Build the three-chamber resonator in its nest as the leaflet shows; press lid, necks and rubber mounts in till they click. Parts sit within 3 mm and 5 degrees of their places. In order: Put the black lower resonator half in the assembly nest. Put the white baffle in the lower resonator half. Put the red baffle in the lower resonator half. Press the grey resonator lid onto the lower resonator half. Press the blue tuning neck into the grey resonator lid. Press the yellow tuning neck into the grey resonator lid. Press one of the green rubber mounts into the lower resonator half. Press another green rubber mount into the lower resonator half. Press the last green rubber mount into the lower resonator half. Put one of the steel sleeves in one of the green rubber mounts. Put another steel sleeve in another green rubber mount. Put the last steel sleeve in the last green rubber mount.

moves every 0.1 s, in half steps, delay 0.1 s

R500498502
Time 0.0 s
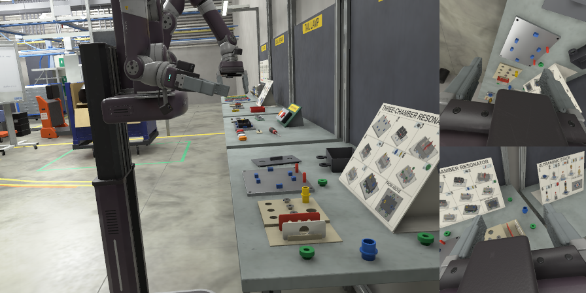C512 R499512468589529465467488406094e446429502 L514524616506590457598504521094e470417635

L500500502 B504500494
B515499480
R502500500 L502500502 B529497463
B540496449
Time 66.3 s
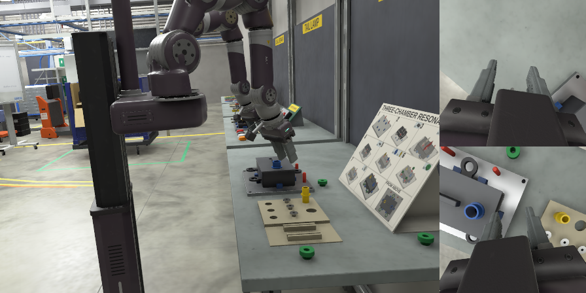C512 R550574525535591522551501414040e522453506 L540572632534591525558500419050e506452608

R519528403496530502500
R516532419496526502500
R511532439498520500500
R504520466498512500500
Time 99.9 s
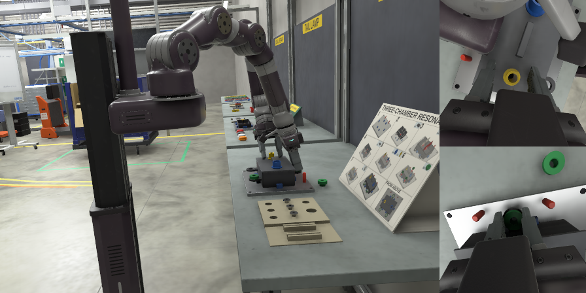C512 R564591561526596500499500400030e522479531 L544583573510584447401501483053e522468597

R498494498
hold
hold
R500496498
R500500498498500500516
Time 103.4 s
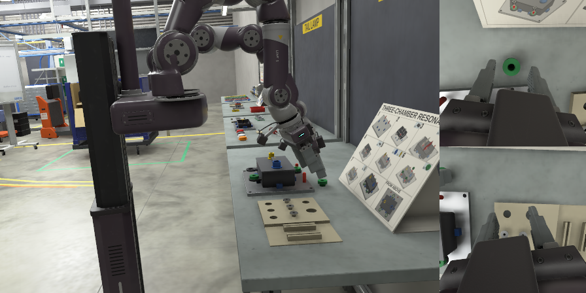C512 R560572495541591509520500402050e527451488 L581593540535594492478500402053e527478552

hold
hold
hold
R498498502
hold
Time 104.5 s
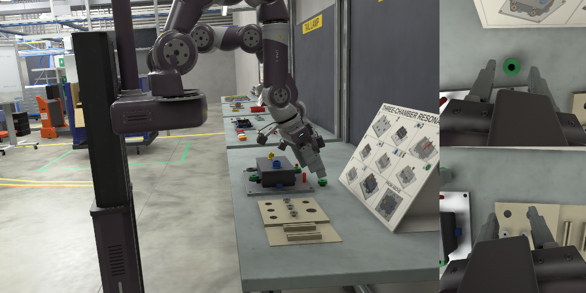C512 R560572495541591509520500402050e527451488 L581592540535593492478500402053e527477552

L504528500
L504520500
L502510500
hold
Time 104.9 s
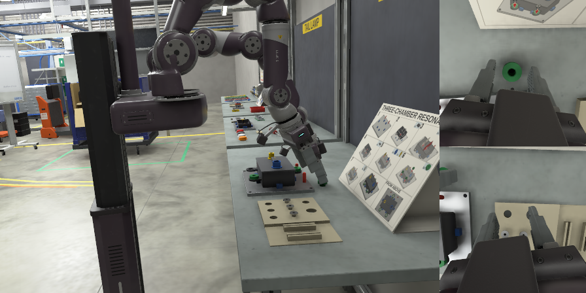C512 R560572495541591509520500402050e527451488 L582598540535593492478500402053e528483552

hold
L496498500500500500468
hold
hold
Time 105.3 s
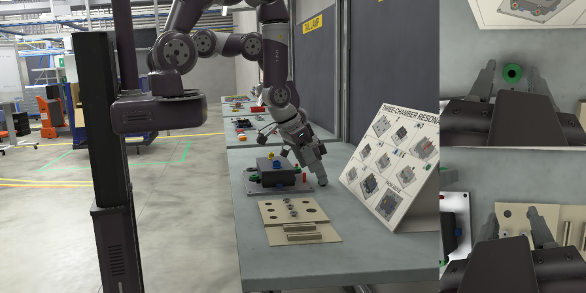C512 R560572495541591509520500402050e527451488 L582598540535593492478500402048e528484552

hold
hold
hold
R493488518500488498503 L492468504500500498495
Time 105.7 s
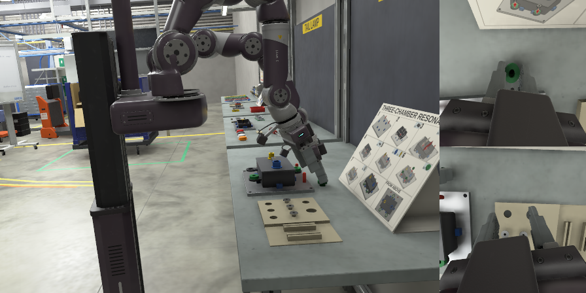C512 R560572495541591509520500402050e527451488 L582598540535593492478500402024e528484552

R488478537500474496500 L482436509
R485478549502468496500 L461418520
R483486555502466496500 L442416531500498502500
R483492557502464498500 L424426542500496502500
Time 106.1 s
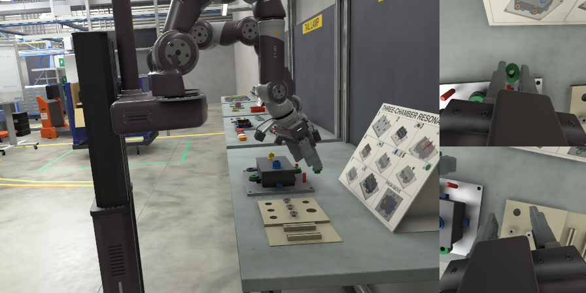C512 R558568503541590516538500407053e525448490 L577585543536593492478500402023e526471553

R481496557502462498500 L414438548500494502500
R481498557504462498500 L411450551500492502500
R481500557504464498500 L407460553502492502500
R481502557504464498500 L403470557502490502500
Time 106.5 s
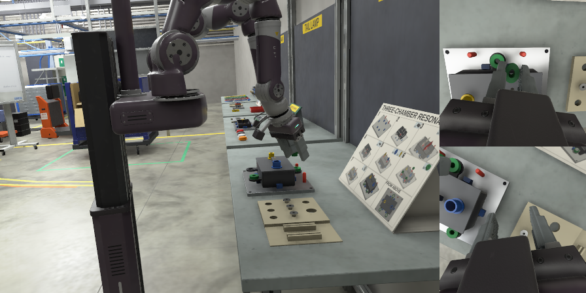C512 R554568515537589528562500421053e524448495 L559572553536593494483500402023e519453559

R481502557504462498500 L401482557500490502500
R481504557504462498500 L399496557500488502500
R481504559506464498500 L401512557500484502500
R481506559506464498500 L411536553500484500500
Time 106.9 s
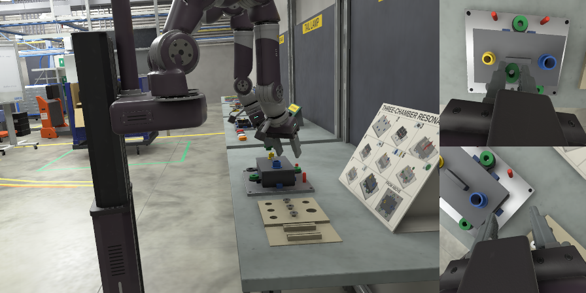C512 R550569528529588539581499441053e524450500 L538570565536593497491500400023e514446566

R481506557504462498500 L422558546502486500500
R479510557504462500500 L446570531502490500500
R479512557506464500500 L471568516
R481516551506466500500 L486542505500498500500
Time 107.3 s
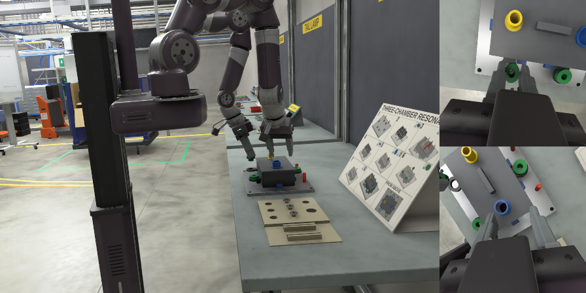C512 R546571541518586547594500465053e525453505 L524583574536593500499500400023e518459575

R482518543504470500500
R487512525504482500500 Le480494495
R494504506 Le480492495
hold
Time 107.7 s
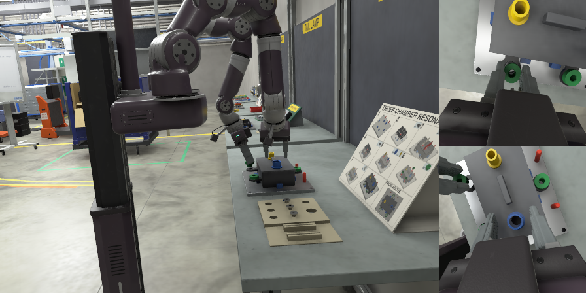C512 R543574548510585552598500482053e526457510 L524586574536593500500500400027e519465576

L498498498500500500490
L500500500500500500490
L500500500500500500490
R500506500 L502500502
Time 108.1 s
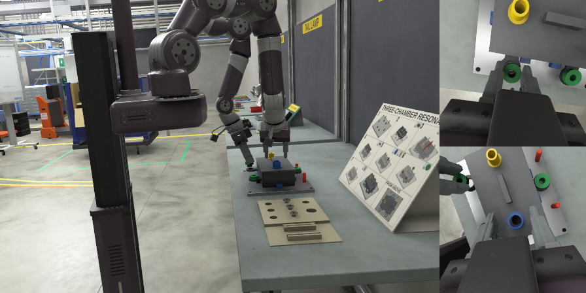C512 R543574548510585552598500482053e526458510 L523587574536593500500500400030e517465576

R500522496 L506502504
R500532494 L506504504
R500532496 L504508502
R500524498 L500510500
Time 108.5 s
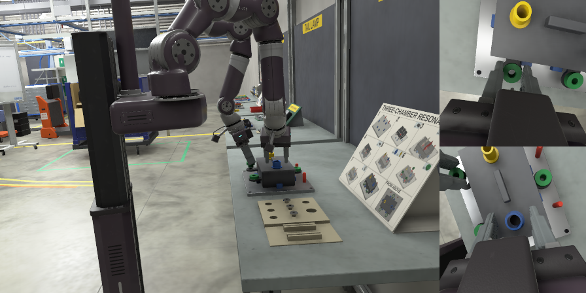C512 R543579548509585552598500482053e528462510 L525588575536593500500500400030e518466576

R498516498 L498514498
R498512500 L498510498
R498508500 L498504498
R498510500 L498502500
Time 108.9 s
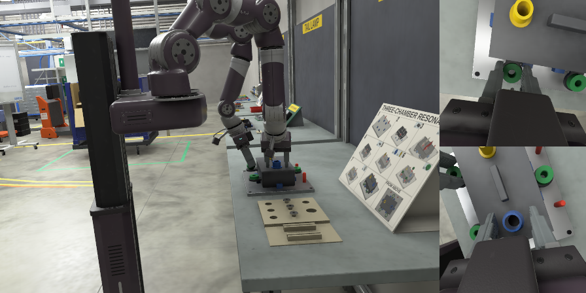C512 R544582548510585552598500482053e529466511 L525590575536593500500500400030e519468576

hold
hold
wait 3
L502498498
hold
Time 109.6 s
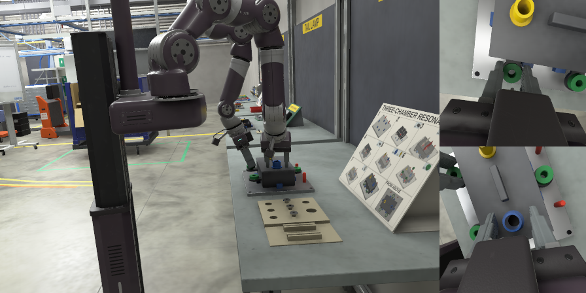C512 R544582548510584553598500482053e529466511 L525590575536593500500500400030e519469576

hold
hold
L500506500
L502514500
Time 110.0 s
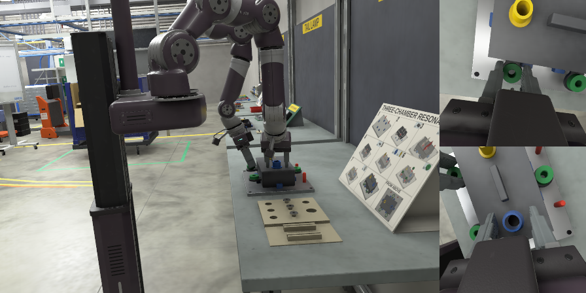C512 R544582548510585553598500482053e529466511 L525590575536593500500500400030e519469576

L502514500
L502512500
L504514500
L504516500
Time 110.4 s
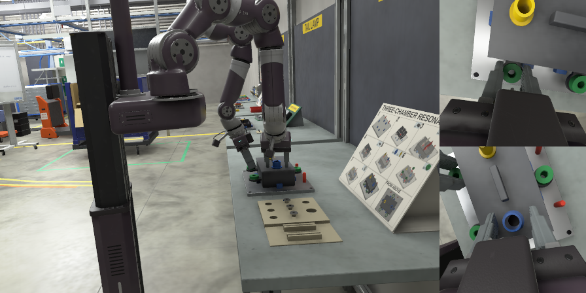C512 R544582548510584553598499482053e529466511 L525592575537593500500500400030e519470576

hold
hold
hold
L502504500
L500494500
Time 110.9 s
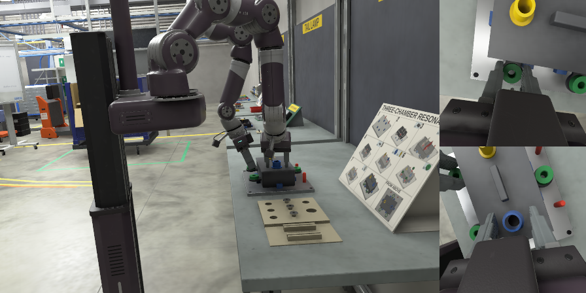C512 R544582548510584553598499482053e529466511 L525592575537593500500500400030e519471576

hold
L500494498
hold
hold
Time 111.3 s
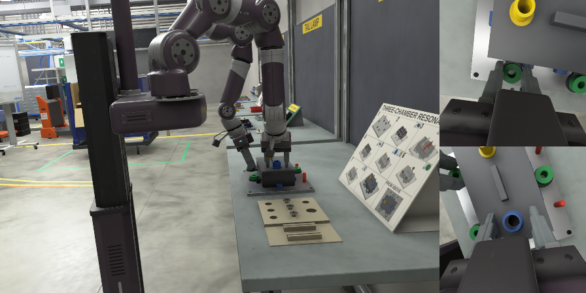C512 R544582548510585552598500482053e529466511 L525592575536593500500500400030e519470576

L500496500
L500500500500500500516
hold
hold
hold
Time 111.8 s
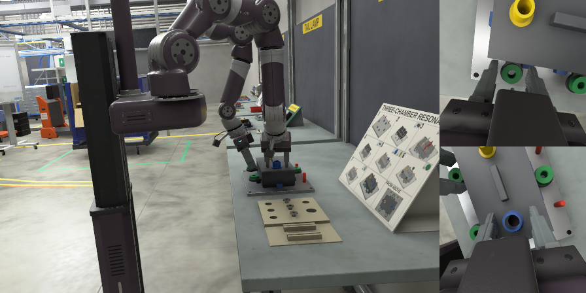C512 R544582548510585553598500482053e529466511 L525592575536593500500500400046e519470576

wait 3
R498478502 L500480498
R498450498498502500500 L498460504500498498500
R499450476498516500500 L492448532500484498500
R495470450496530500500 L483446565500470498500
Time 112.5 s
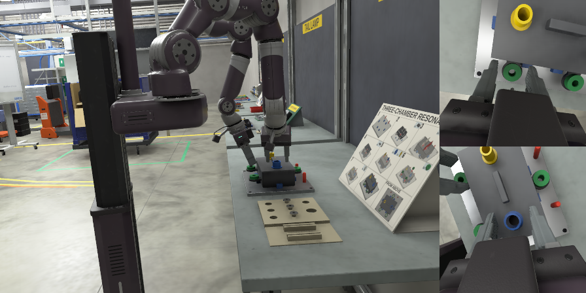C512 R544576547511585552598500480053e528461510 L525586576537593501502500400046e518466576

R497488436494536502500 L480454587500464496500
R498502432494536502489 L481464597502462496504
R498508432494538502500 L481472601502460498500
R498510432494538502500 L481474603502460498500
